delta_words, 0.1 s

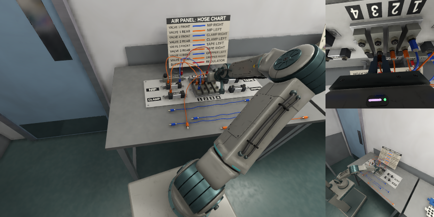R 297 576 714, -8 76 65, -99 1 -14, 12. Base. Camera 657, 0 77 64, 100 0 0

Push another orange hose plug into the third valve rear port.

R left 1 down 14 tipaway 0 close 12 B500500500
